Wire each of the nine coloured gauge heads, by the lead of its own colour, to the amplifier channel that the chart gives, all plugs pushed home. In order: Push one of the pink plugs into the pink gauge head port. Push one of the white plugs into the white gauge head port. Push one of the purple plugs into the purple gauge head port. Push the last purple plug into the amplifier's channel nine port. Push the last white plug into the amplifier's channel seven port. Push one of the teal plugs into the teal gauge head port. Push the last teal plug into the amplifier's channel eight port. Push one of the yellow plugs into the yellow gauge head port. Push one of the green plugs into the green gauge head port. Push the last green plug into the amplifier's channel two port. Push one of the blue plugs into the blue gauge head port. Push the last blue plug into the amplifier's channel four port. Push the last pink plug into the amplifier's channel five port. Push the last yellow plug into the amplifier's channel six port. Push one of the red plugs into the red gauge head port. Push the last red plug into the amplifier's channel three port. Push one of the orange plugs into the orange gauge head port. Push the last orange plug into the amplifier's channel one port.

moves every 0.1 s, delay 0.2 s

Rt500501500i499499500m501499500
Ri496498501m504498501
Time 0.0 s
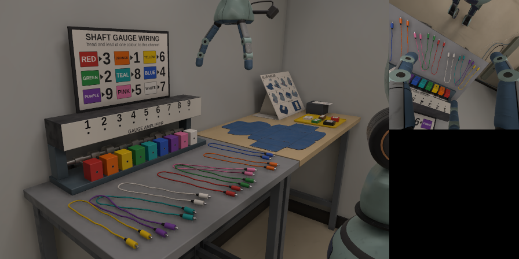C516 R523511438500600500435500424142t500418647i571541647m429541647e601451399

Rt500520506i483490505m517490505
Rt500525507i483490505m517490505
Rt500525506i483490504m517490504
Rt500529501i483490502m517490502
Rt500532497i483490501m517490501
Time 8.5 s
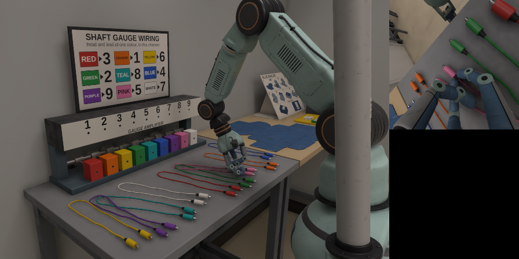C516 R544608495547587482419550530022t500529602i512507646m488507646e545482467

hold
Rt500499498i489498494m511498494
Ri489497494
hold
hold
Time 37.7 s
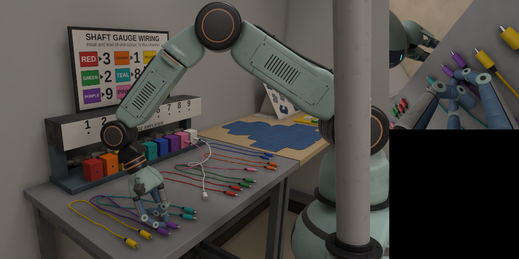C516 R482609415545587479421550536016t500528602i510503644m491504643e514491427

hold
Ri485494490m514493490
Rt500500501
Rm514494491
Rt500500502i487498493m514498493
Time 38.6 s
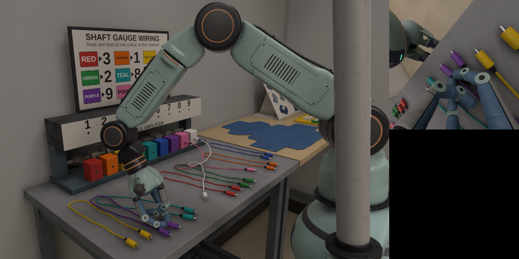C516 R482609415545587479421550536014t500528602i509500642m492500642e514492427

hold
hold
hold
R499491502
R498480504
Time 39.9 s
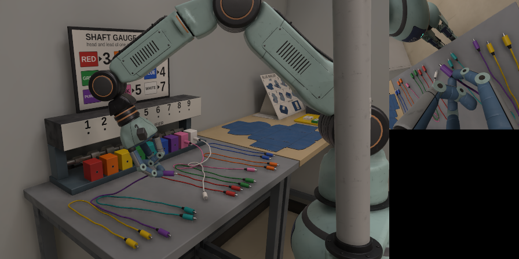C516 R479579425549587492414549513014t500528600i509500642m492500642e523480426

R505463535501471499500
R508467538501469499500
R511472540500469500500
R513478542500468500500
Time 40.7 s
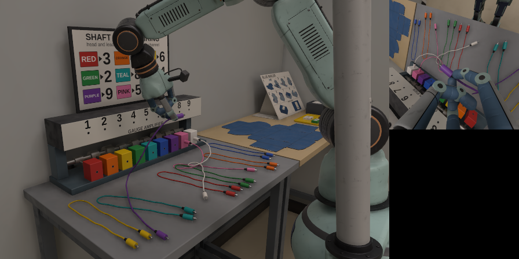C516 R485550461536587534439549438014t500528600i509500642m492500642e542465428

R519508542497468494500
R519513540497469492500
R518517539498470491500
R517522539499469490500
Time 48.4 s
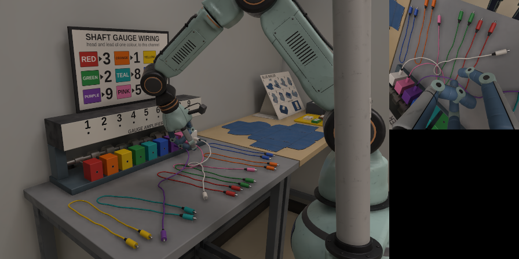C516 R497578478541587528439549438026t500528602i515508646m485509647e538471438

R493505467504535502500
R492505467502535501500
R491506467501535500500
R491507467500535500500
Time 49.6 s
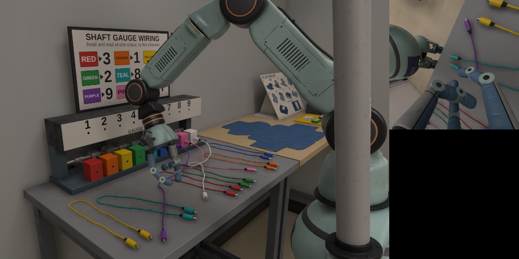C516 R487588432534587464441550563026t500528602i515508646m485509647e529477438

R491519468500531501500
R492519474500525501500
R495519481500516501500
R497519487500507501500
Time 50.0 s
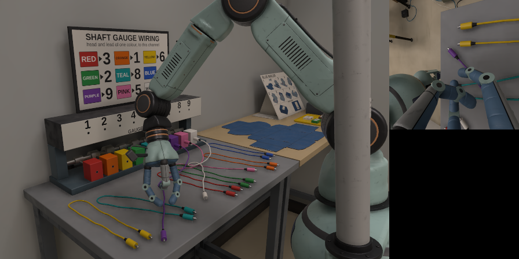C516 R483595417514587452476550583026t500528602i515508646m485509647e530476436

R498512494
hold
R500500500
hold
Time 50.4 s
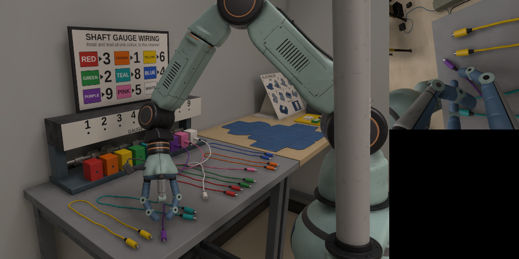C516 R481602412509587451484550585026t500528602i515508646m485509647e527478434

R500500499500501500500
R501504494500502500500
R502507490500502500500
R502509489
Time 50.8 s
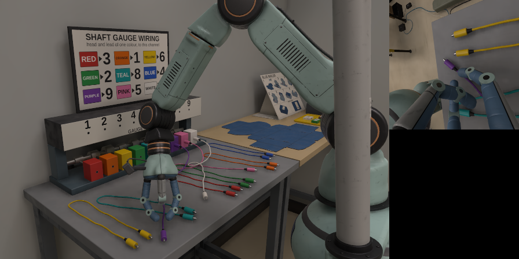C516 R481602412509587451485550585026t500528602i515508646m485509647e528478434

R501510491
R501509495
R500508498
R500507499
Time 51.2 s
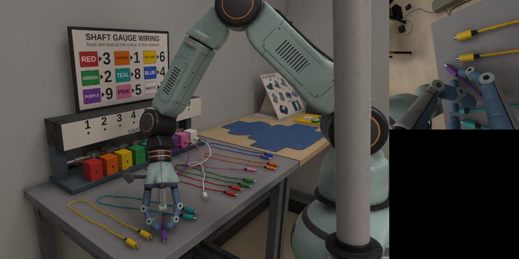C516 R482606407508587451486550586026t500528602i515508646m485509647e526479433

R500507500
Ri500501501
R500504499i500504502m498505502
Ri500508503m497509503
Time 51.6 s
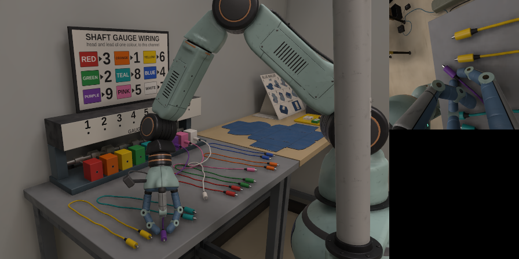C516 R482608407508587451486550586024t500528602i515506645m486506646e524481433

Ri500511504m497512504
Ri490502500m510502500
Ri484494491m516495491
Ri486495491m515495491
Ri491498494m508499495
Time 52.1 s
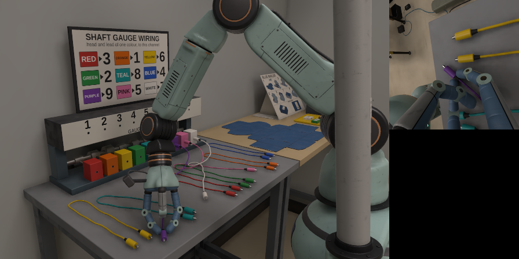C516 R482608407508587451486550586019t500528602i510506646m489506646e524481433

Ri491501496m508502497
Rm507502498
Rt500500498i491500496
hold
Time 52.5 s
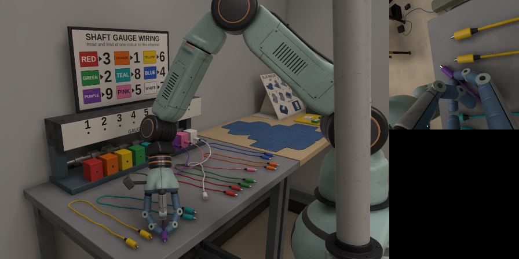C516 R482609407508587451486550586016t500528602i509503643m490503643e524481433

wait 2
Ri489496495m512496495
Ri485494490m515494490
Rt500500501
Rt500500502m514497491
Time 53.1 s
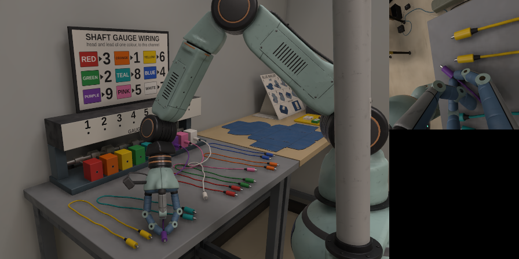C516 R482609407508587451486550586015t500528600i509502644m491502644e524481433

Ri486498492m513499493
hold
Rt500500498
hold
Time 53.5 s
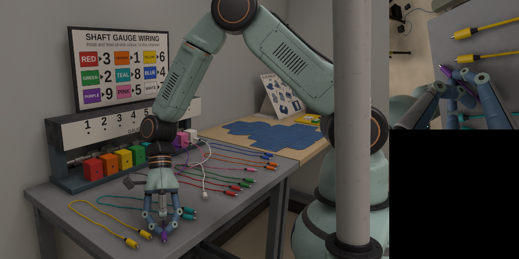C516 R482609407508587451486550586014t500528602i508499642m491500642e524481433

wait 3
R500491501
R500480504
R500469509499494500500
R501463515499486500500
R503460523500478500500
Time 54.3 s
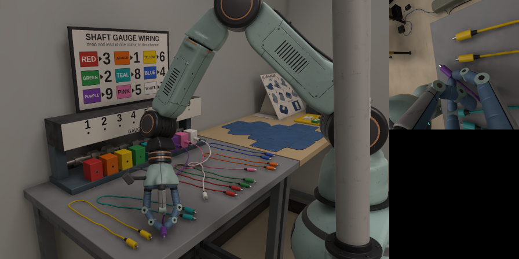C516 R482605408508587451486550586014t500528600i508499642m491500642e526479433

R505460529500472499500
R507463534500469499500
R509469537500467499500
R511473538500467499500
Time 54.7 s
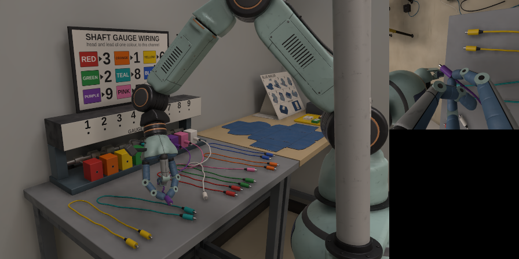C516 R483588417521587455461550578014t500528600i508499642m491500642e532474434

R512477539500467499500
R513479540501466500500
R514481540501465500500
R514484539500466499500
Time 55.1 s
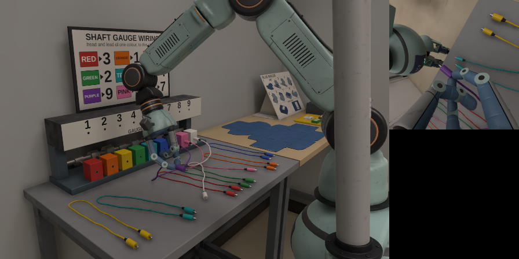C516 R488576434540587470430550551014t500528600i508499642m491500642e534473435

R514486540500466499500
R515488540501466499500
R516489541501465499500
R516490541499465499500
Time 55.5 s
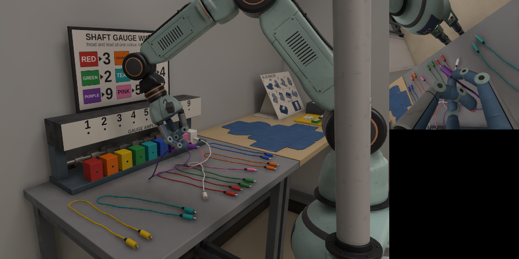C516 R494568452549587492414549511014t500528600i508500642m491500642e537471436

R516491539498465499500
R516492540497465498500
R515493541495465497500
R515495541494466495500
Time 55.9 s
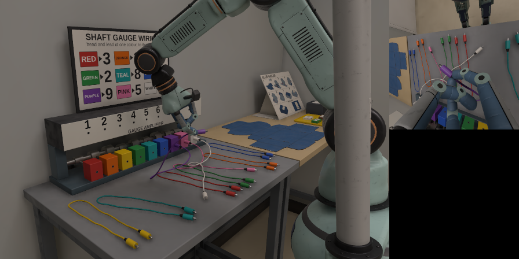C516 R501564470547587516420550467014t500528600i508499642m491500642e543466436

R515496541494466494500
R514497540495467492500
R513497540495467491500
R513499541496466490500
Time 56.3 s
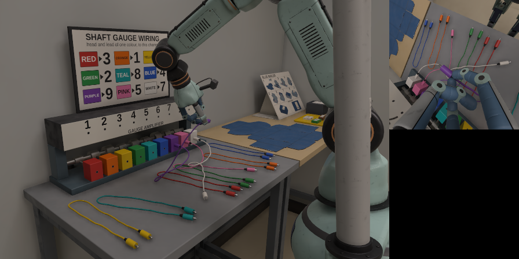C516 R507561488540586531450549429014t500528600i508499642m491500642e550463437

R513500542497466489500
R512501542498467488500
R510501541500468488500
R509503541501467489500
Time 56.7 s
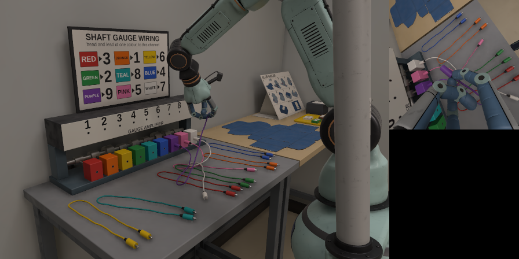C516 R513560506535583544497548412014t500528600i508500642m491500642e554462440

R508504542502467489500
R506505544504467490500
R503507544505467491500
R497509545505467492500
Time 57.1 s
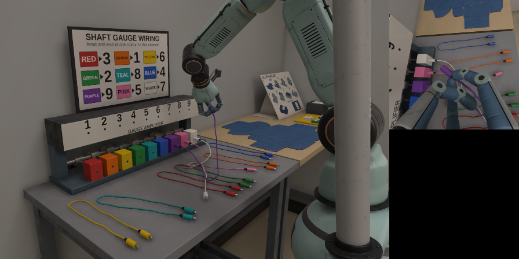C516 R516561525524578558545544423014t500528600i508500642m491500642e556462443

R491511544505469494500
R484512539504478496500
R479512534502487498500
R478509526501494500500
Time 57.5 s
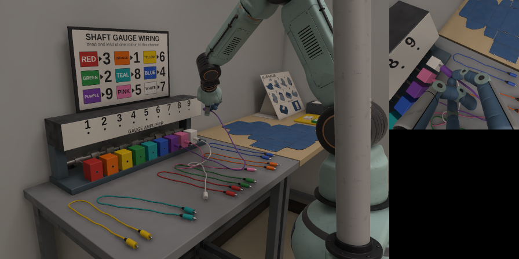C516 R514564545502572570580541456014t500528600i508500642m491500642e557464449

R481507518
R490504508
R496501503
hold
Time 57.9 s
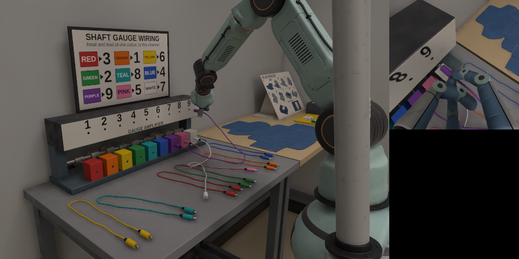C516 R506568556495570571585540466014t500528600i508500642m491500642e552471458

R500500500
hold
R498499502499500499500
R495498505497502497500
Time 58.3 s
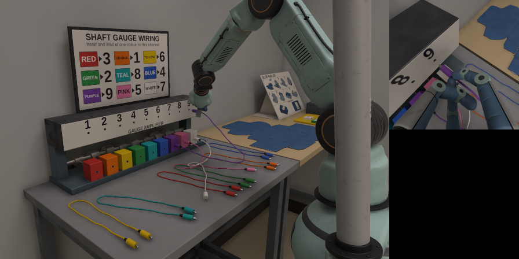C516 R505568557495570571585541466014t500528600i508500642m491500642e551472458

R493499505497502496500
R493500504
R495500504
R496499504
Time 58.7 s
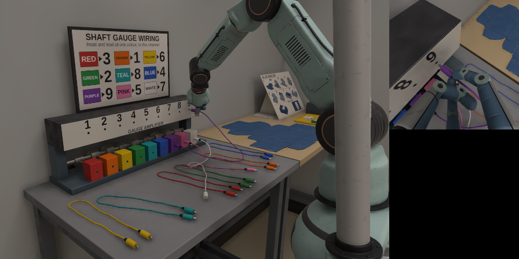C516 R503567559499572569586536464014t500528600i508500642m491500642e550473460

R497500503
hold
hold
hold
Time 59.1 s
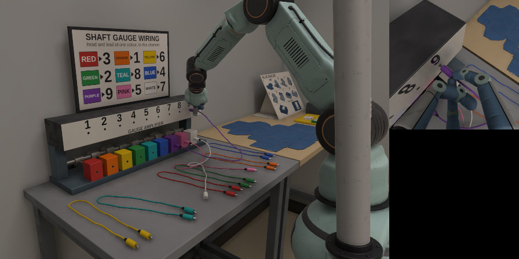C516 R501567560499572569586536463014t500528600i508500642m491500642e549475461

hold
R496500502
R494499503
R492499504
R492499505
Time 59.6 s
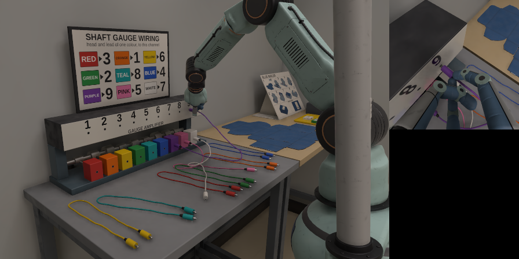C516 R501567560499572569586536463014t500528600i508502642m491501642e548475461

R492499506
R492500507
R493501505
R495500503
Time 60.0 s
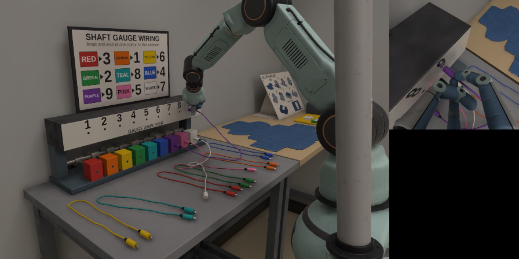C516 R499567561500572569586536463016t500528600i508505643m491505643e547476462

R499501501t500500502
R503502498
R503502498
Rt500500498i486496492m512497493
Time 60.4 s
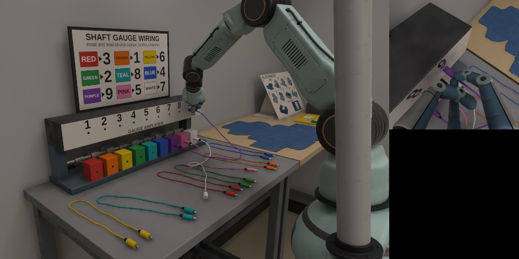C516 R499567561499572569586536463015t500528601i508504643m491504643e547476462

hold
Rm512499494
Ri504503500m494504500
Ri507504499m493504499
Rt500500501i507504499m493504499
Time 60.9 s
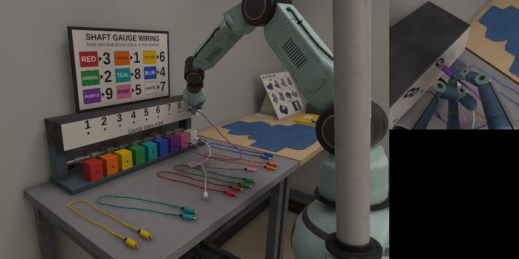C516 R500567561499572569586536463014t500528600i508502643m491502642e548476461

R500500500499500500500t500500502i508505500m491505501
R500500500t500500502i505504503m496503503
Rt500500502i500502503m501501503
Ri497500502m504500502
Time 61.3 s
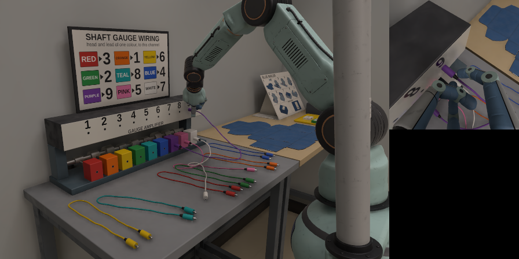C516 R499567561499573568586536463027t500528601i516507642m483507642e548476461

Rt500500498i497500502m503500502
hold
hold
Ri500500501
hold
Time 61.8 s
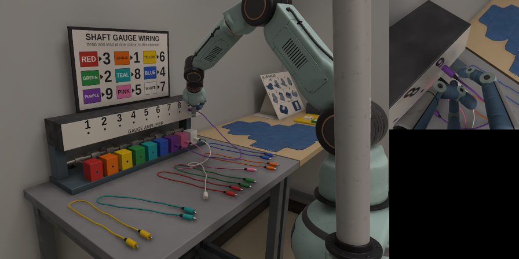C516 R500567561499573568586536463026t500528600i515508646m485508646e548476461

Rt500500501
R501500499
R507496494t500500502
R513492488500501500500
R519491480500506501500
R522492473499512502500
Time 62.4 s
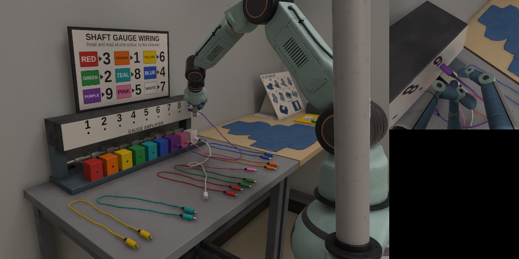C516 R501566559499573569586536463026t500528602i515508647m485508646e549475460

R519494471497522503500
R514497471496531505500
R510500472496535507500
R507502473496535508500
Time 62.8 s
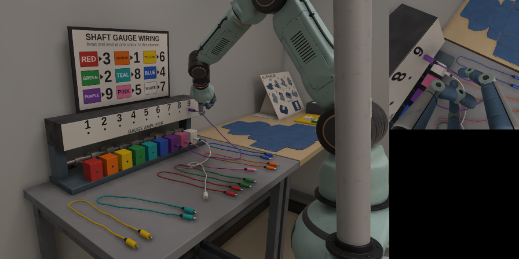C516 R510563548512575565572538443026t500528602i515508647m485508646e552469454

R506503473497535509500
R505504473498536510500
R504505474500535511500
R502506474501535511500
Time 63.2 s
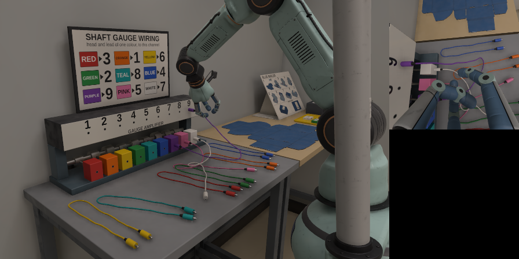C516 R514563538530580553536542416026t500528602i515508647m485508646e549470453

R502507474502535510500
R501507475504535510500
R500508475505535509500
R500508475506534508500
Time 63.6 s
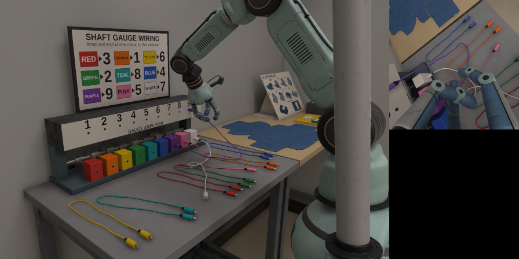C516 R516566526540585536483545412026t500528602i515508647m485508646e548471453

R499508475507535507500
R499508474507536505500
R499510474506535503500
R498510475506535502500
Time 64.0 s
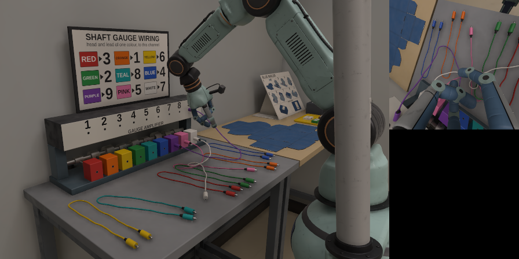C516 R516570513544587520432547444026t500528602i515508647m485508646e546471452

R498510475505536501500
R497511475504536501500
R497512475502536500500
R497511475501536499500
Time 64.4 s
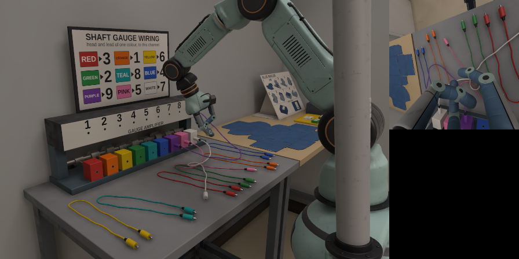C516 R516574501548588503413548491026t500528602i515508647m485508646e544473453

R497512475500535499500
R497513475499535500500
R497514474499536500500
R497515474499536500500
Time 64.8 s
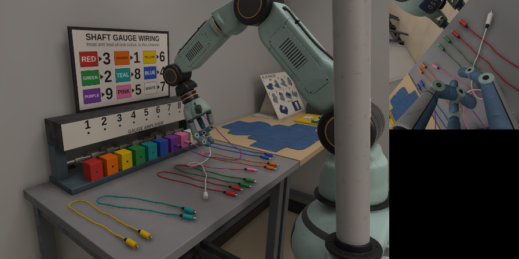C516 R514579489544587479421549538026t500528602i515508647m485508646e542476455

R497516473499536500500
R496517473500536500500
R496519472500536501500
R496520473499534501500
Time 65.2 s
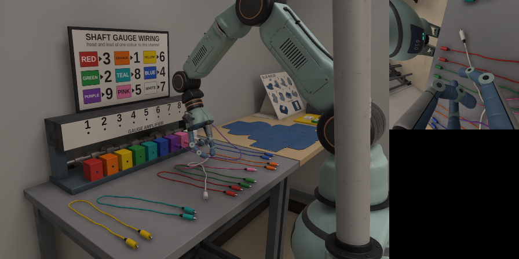C516 R513586477528587459452550572026t500528602i515508647m485508646e543476457

R497521476499531501500
R497521480500526500500
R498519486500516500500
R498518490500508501500
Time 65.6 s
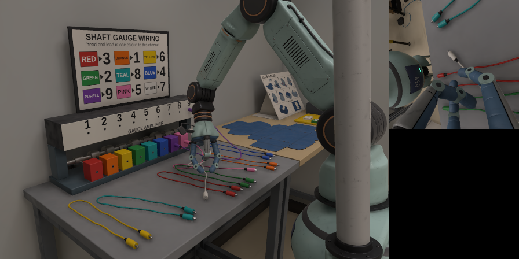C516 R510595466505587450492550586026t500528602i515508647m485508646e546474457

R499511495
hold
hold
R499504494500499500500
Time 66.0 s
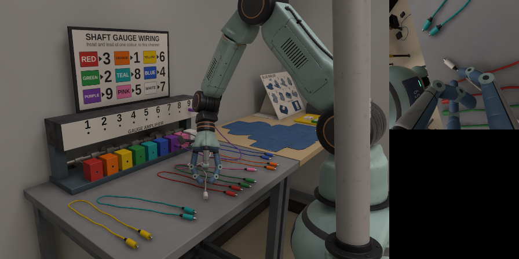C516 R510601462499587450501550587026t500528602i515508647m485508646e545475458

R497508488500498500500
R498510488
R500510491
R500508495
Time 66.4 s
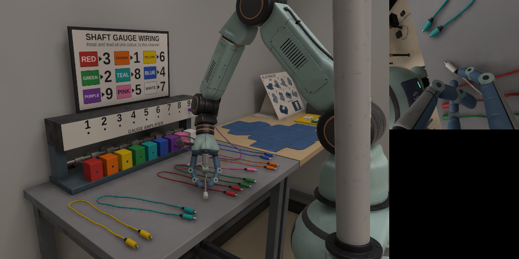C516 R509603460500587450500550587026t500528602i515508647m485508646e544476458

R500507498
R500508500
R500508500
hold
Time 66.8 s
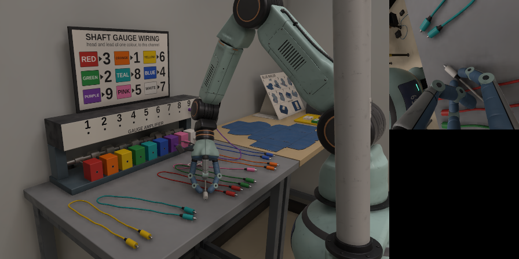C516 R509607457500587450500550587026t500528602i515508647m485508646e542477458

Ri501504501m500503502
Ri501507502m500505503
Ri502509503m500507503
Ri490501500m509500500
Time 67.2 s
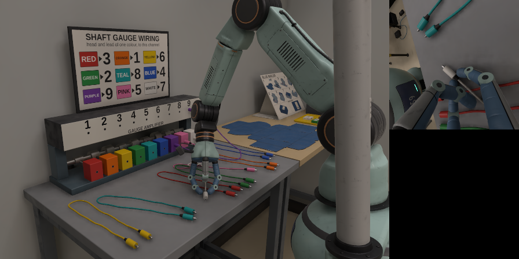C516 R509608457500587450500550587024t500528602i514506646m485506645e541478459

Ri484494491m516494491
Ri486494491m514494491
Ri492498494m510497493
Ri492501497m509501496
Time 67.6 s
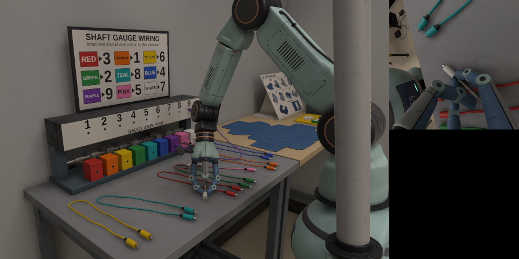C516 R509608457500587450500550587016t500528602i509504644m491504645e541478459

R500500500
Rt500500499
hold
hold
